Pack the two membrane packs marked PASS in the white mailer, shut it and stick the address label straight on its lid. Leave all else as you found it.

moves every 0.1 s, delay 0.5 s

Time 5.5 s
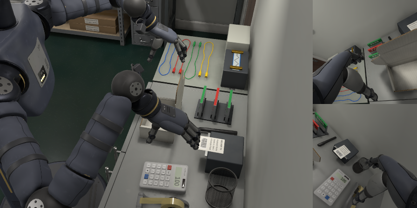C542 R511661400500600500600500503096t515488623i521606624m504606625r487607622l472604602e444655345 L510663496500600500400500497096t515512623i521394624m504394625r487393622l472396602e464638570

hold
R500497500 L500497500
R500490500e500491500 L500491500e500491500
R500482500e500482500 L500482500e500482500
R499476500e500477500 L499475500e500477500
R499473500e502476501 L499473500e500476499
R500475500e501476500 L500475500e500476500
R500479500e500479500 L500479500e500478500
R500483500e499481499 L500483500e499481501
R500489500e497485499 L500489500e499486501
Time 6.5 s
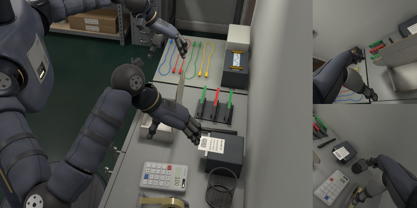C542 R512655400500600500600500503096t515488623i521606624m504606625r487607622l472604602e444651345 L511658496500600500400500497096t515512623i521394624m504394625r487393622l472396602e464634570

R500496500
hold
hold
hold
hold
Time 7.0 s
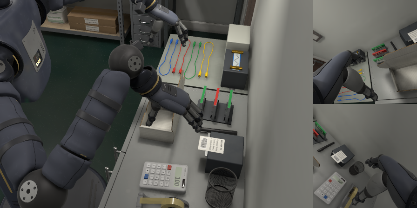C542 R511643399500600500600500503096t515488623i521606624m504606625r487607622l472604602e444638345 L510646496500600500400500497096t515512623i521394624m504394625r487393622l472396602e464620570

B499500495
B495500481
R499499499 B491500463
B488501452
R497499497 L497498497 B489500455
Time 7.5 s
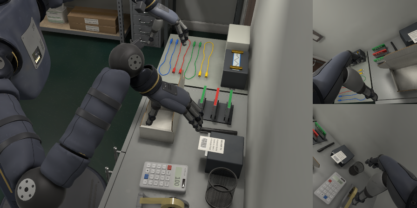C542 R512644399500600500600500503096t515488623i521606624m504606625r487607622l472604602e444638345 L511646496500600500400500497096t515512623i521394624m504394625r487393622l472396602e464620570

B493500472
hold
R504500505 L504502505
hold
R500500500
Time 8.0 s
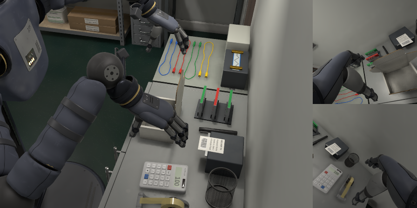C542 R497643383500600500600500491096t515488623i521606624m504606625r487607622l472604602e424638338 L508645479500600500400500509096t515512623i521394624m504394625r487393622l472396602e472620559

hold
hold
hold
hold
L509506505t500493501i500507501m500508500r500508500l500505503
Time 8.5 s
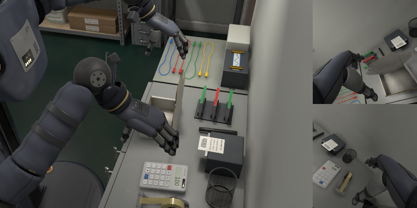C542 R496643383500600500599500489096t515488623i521606624m504606625r487607622l472604602e422638338 L509646478500600500401500511096t515512623i521394624m504394625r487393622l472396602e472620558

L518512510499501499500t500489501i500512501m500512500r500512500l500509505
L530519515498503499500t500488501i500513501m500512500r500512500l500509504
L539523518497505498500t500488500i500511500m500512500r500512500l501510504
L544525516496506498500t500488500i500511500m500512500r500512500l501508503
L545525513496506497500t500487500i500511500m500512500r500512500l500513502
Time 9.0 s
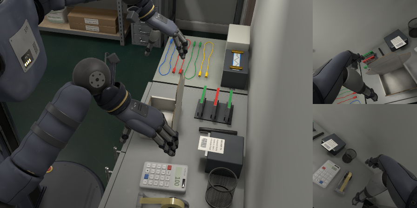C542 R496643382500600500599500489096t515488623i521606624m504606625r487607622l472604602e422638338 L510646479500600500401500511096t515511624i521396625m504395625r488395622l472397603e472621558

L546526508495507496500t500487500i500511500m500512500r500512500l500514501e497512502
L546527503494508496500t500489500i500512500m500512500r500512500l500511500
L546527500494508496500t500490500i500512500m500512500r500512500l500510499
L544530497495508496500t500491500m500511500r500511500l500509500
L543532494495507496500t500492500i500506500m500505500r500505500l500504500
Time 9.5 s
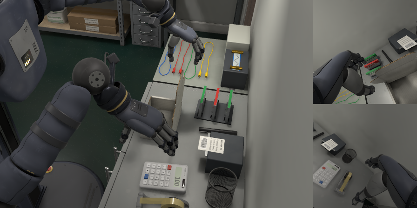C542 R496643382500600500599500489096t515488623i521606624m504606625r487607622l472604602e422638338 L530658486502600495402503519059t515491624i521416626m504416625r488416622l473413610e468629564

L541533492495506497500t500497500i500504500m500503500r500503500l500503500
L538535491496505497500t500501500i500502500l500502500
L534534491497504497500t500495499i500505499m500503500
L523530494498503498500t500498500i500501500m500501500
L512522497t500494499i500503499m500501499
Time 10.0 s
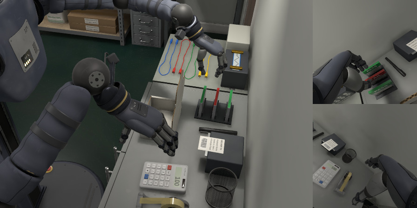C542 R496643382500600500599500489096t515488623i521606624m504606625r487607622l472604602e422638338 L554674486506599485406511533028t515475625i521432626m504433625r488433622l472430609e470636557

L504512498t500501500i500498500m500499500
Lt500501500
hold
hold
L502508501
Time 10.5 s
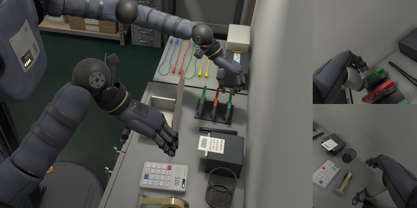C542 R496643382500600500599500489096t515488623i521606624m504606625r487607622l472604602e422638338 L568689482508598480409515538021t515472624i521436625m504435625r488433622l472432609e474642544

L503517502
L502521501
L501518501
L500511500
hold
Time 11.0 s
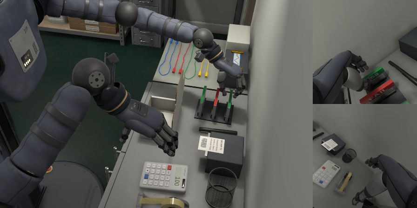C542 R496643382500600500599500489096t515488623i521606624m504606625r487607622l472604602e422638338 L569691482508598480409516538023t515472624i521434625m504434625r488433622l472432609e474644542

hold
hold
Lt500496500i500504500m500505500r500505500l500505500
hold
Lt500496500i500504500m500505500r500505500l500505500
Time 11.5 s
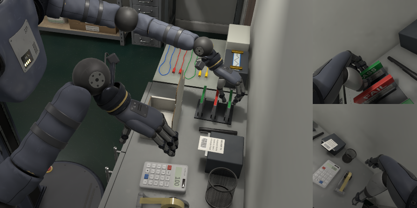C542 R496643382500600500599500489096t515488623i521606624m504606625r487607622l472604602e422638338 L569700482508598480409516538023t515472624i521434625m504434625r488433622l472432609e474647539

Lt500497500i500504500m500505500r500505500l500506500
Lt500497500i500504500m500505500r500505500l500505500
Lt500497500i500505500m500505500r500505500l500506500
Lt500496500i500505500m500506500r500506500l500506500
Li500501500m500506500r500505500l500505500
Lt500499499i500501499m500501499r500505500
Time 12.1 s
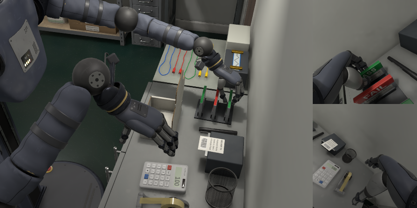C542 R496643382500600500599500489096t515488623i521606624m504606625r487607622l472604602e422638338 L570700482508598480409516538013t515468624i521439625m504440626r488439622l472438609e474647539

Lt500494498i500503499
Lt501489496i500506498m500501498r500502499
Lt501488496m500503498r500502499
L500496500r500503499l500501500
L500489500i499506498e501492505
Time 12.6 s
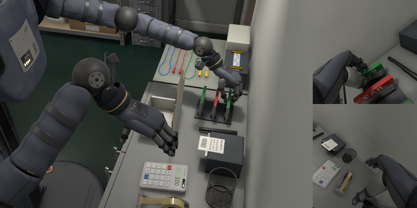C542 R496643382500600500599500489096t515488623i521606624m504606625r487607622l472604602e422638338 L570700482508598480409516538007t515466625i521442625m504446626r487447622l472446609e474647539

L500482500
L500481500
L499480500
L499478500
L500472500
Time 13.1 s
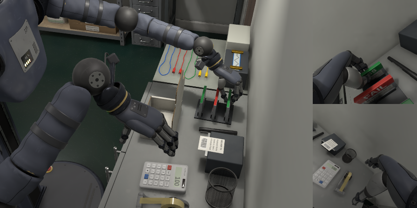C542 R496643382500600500599500489096t515488623i521606624m504606625r487607622l472604602e422638338 L570698482508598480409516538005t516465624i521443625m504445625r487448622l472447609e474646539

L500465500
L500465501
L500473501
L500484500t499490497m500502500
hold
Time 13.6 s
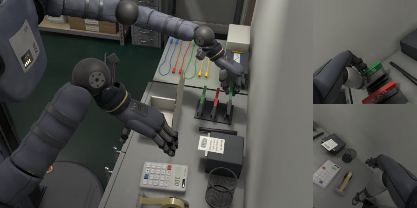C542 R496643382500600500599500489096t515488623i521606624m504606625r487607622l472604602e422638338 L569686482508598480409516538005t516465624i521443625m504445625r487449622l472448609e475641542

hold
hold
L491489498499500499500
L482478496499500498500e495493520
L472467495499499497500e493488527
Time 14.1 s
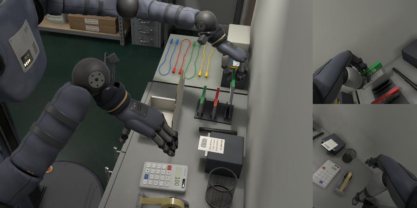C542 R496643382500600500599500489096t515488623i521606624m504606625r487607622l472604602e422638338 L570675483508598480409516538005t516465624i521443625m504445625r487449622l472448609e476636544

L465461493499499496500
L461459492499500496500
L460459491499500496500
L459460491499500496500
L457463491499500496500
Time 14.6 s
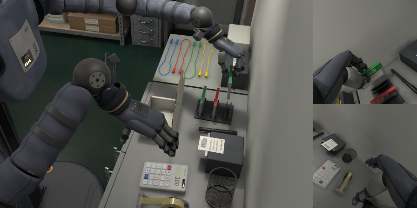C542 R496643382500600500599500489096t515488623i521606624m504606625r487607622l472604602e422638338 L563667481511597479409519537005t516465624i521443625m504446626r487449622l472448609e474633551

L454466490499500496500
L451470489498500495500e493489514
L448480489498500493500
L447492489498500491500
L451512490498499490500
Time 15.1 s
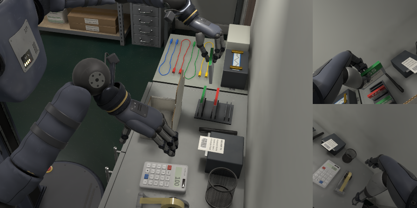C542 R496643382500600500599500489096t515488623i521606624m504606625r487607622l472604602e422638338 L542646477520595477411527536005t516465624i521443625m504446626r487449622l472448609e469628563

L457531491497499490500
L469545494497499490500
L480552496497500491500e485536504
L488556497498500492500e483537504
L493557499498500493500e480537504
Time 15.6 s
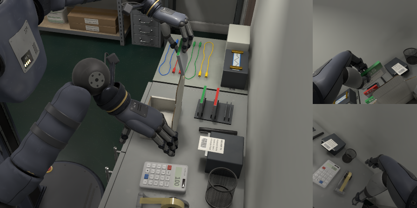C542 R496643382500600500599500489096t515488623i521606624m504606625r487607622l472604602e422638338 L516639471534590474416542534005t516465624i521443625m504446626r487449622l472448609e465628569

L497557500498500493500e479536502
L499553500499499493500t498490497r501503499e481532500
L500542500499499495500
L500529500499500497500
L500515500500500498500
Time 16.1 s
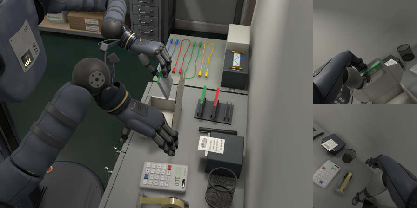C542 R496643382500600500599500489096t515488623i521606624m504606625r487607622l472604602e422638338 L506663469547583471422555531005t516465624i521443625m504446626r487449622l472448609e459644571

hold
hold
hold
hold
hold
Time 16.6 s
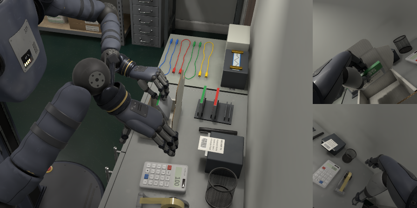C542 R496643382500600500599500489096t515488623i521606624m504606625r487607622l472604602e422638338 L506685469555578469428562529005t515465624i521443625m504446625r487449622l472448609e449659571

L501498501
hold
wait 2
L501509500499500498500
L503520499499500495500
L504529499499500494500e491516495
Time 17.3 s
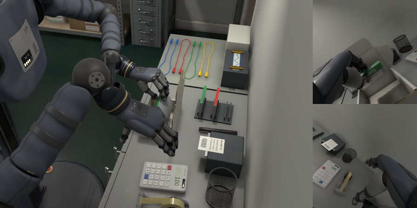C542 R496643382500600500599500489096t515488623i521606624m504606625r487607622l472604602e422638338 L506685469555578469428563529005t515465624i521443625m504446625r487449622l472448609e449659571

L505531499498500493500e491516494
L505526499
L503519499499501498500
L503513499500500499500
L503511500
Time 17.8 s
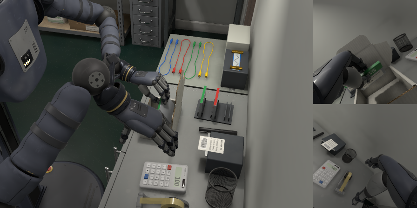C542 R496643382500600500599500489096t515488623i521606624m504606625r487607622l472604602e422638338 L507692468559574469431567528005t515465624i521443625m504446625r487449622l472448609e447664570

L502506500
hold
hold
hold
hold
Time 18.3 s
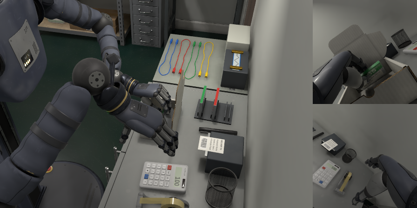C542 R496643382500600500599500489096t515488623i521606624m504606625r487607622l472604602e422638338 L509701468562571467435570528005t515465624i521443625m504446625r487449622l472448609e444668568

L500498500501497502500t499495498i500503499m500501499r500501499
L500497499503494505500t500499500i500501500m500501500r500501500
L500497498504493507500t500501500i500498500m500498500r500498500l500498500
L500497499504493508500t500502500i500497500m500497500r500497500l500497500
L500496499504492508500t500503500i500496500m500495500r500495500l500495500
L499496499505492508500t500508500i500492500m500489500r500489500l499490500
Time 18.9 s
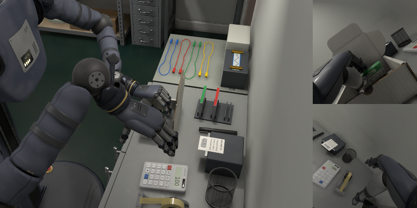C542 R496643382500600500599500489096t515488623i521606624m504606625r487607622l472604602e422638338 L510702468562572469433569527006t515465624i521443625m504446625r487449622l472448609e445669567

L499499499505494509500t500515500i500485500m500485500r500478500l500479500
L499502500504495509500t500517500i500483500m500482500r500477499l500478500e510496491
L498505500503497510500m500486500
L498508500503499511500l501492499
L498509501503500512500
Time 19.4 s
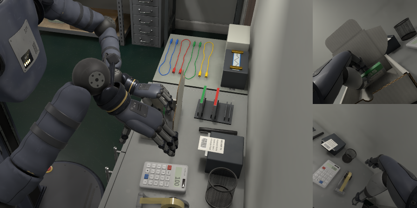C542 R496643382500600500599500489096t515488623i521606624m504606625r487607622l472604602e422638338 L509701468555582483421557522016t515470624i521438626m504440625r487443622l472442609e449669561

L497509501503500512500
L498507500503500511500l500499500
L498506500502500511500
L498506500502500512500
L498506501503500512500t500498500
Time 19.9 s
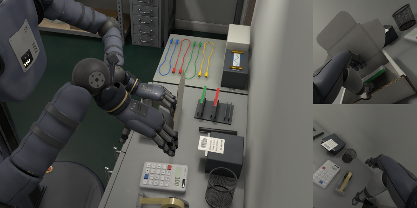C542 R496643382500600500599500489096t515488623i521606624m504606625r487607622l472604602e422638338 L508705468538592491411539521051t515487624i521421626m504421625r487420621l472419609e453667558

L499505501503500510500
L499504501502500508500
L499502500501500505500
hold
hold
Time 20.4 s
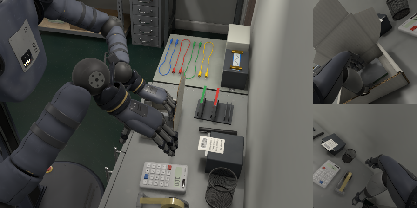C542 R496643382500600500599500489096t515488623i521606624m504606625r487607622l472604602e422638337 L506709469518598495404518523051t515487624i521421626m504420625r487420621l472418609e456665556

L500500500
hold
hold
L499501500
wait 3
L500488500t500492500i500509500m500509500r500508500l500509500e506492501
L501473500t500488500i500512500m500512500r500512500l500513500
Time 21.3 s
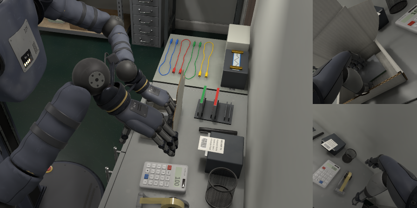C542 R496643382500600500599500489096t515488623i521606624m504606625r487607622l472604602e422638338 L505710469510599497403510523049t515486624i521421626m504420625r487420621l472418609e457665555

L502458502t500488500i500511500m500512500r500512500l500512500
L501452507t500495499i500503499m500501499
L496457523498501501500t501482495i500510497m501505498
L492468540496502502500t500499500i500502500m500501500e485477544
L493475551495503503500t501488497i500508499m500506499e474473554
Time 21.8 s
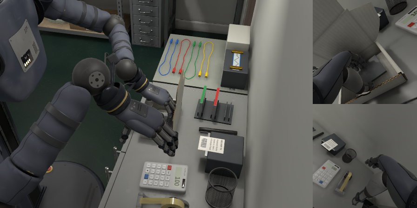C542 R496643382500600500599500489096t515488623i521606624m504606625r487607622l472604602e422638338 L505705469510599497403510523036t515479624i521428626m504428626r487427621l472426609e459662555

L499477553494503503500t499507502i500496501m500500501e468471553
L507480552494504504500
L516483550493504504500
L530487543492504505500
L541493533491505505500
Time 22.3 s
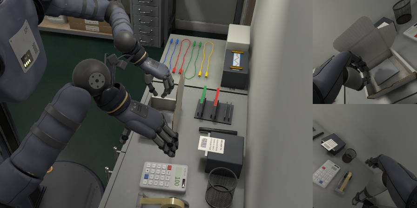C542 R496643382500600500599500489096t515488623i521606624m504606625r487607622l472604602e422638338 L503685483508599492404509525016t516467623i521437625m504434625r487434621l472432609e455651571

L549501514491505504500
L552510496493504503500
L549516480494503503500
L544519471496502503500
L538521465497502502500
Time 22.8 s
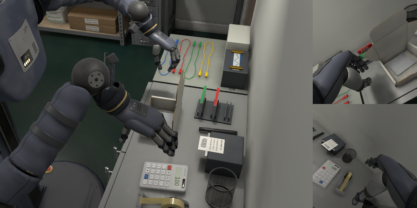C542 R495643382500600500599500489096t515488623i521606624m504606625r487607622l472604602e421638337 L515677507499598479405506532022t515472624i521434625m504434625r487434621l472432609e442639588

L533522464497502501500e529510460
L522522472e519508470
L512519483
L503513492500500500500
hold
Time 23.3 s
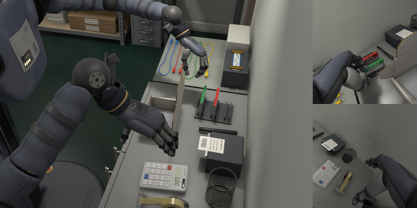C542 R496643382500600500599500489096t515488623i521606624m504606625r487607622l472604602e421637337 L539684497492595469407504536023t515472624i521434625m504434625r487434621l472432609e458646571

hold
hold
L500508499
L500517499
L499520499
